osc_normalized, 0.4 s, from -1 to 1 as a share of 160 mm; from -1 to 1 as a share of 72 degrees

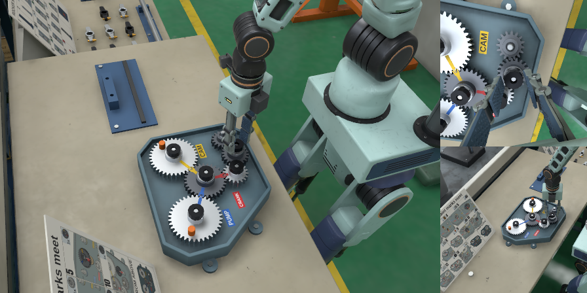R 298 -32 101, 0 -1 -100, -91 -42 0, 38. Base. Camera 605 551 828, -27 -60 -75, -94 34 7

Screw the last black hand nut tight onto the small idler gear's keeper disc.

[0.000, 0.000, 0.000, 0.000, 0.000, 0.000, 0.74, 0.000, 0.000, 0.000]
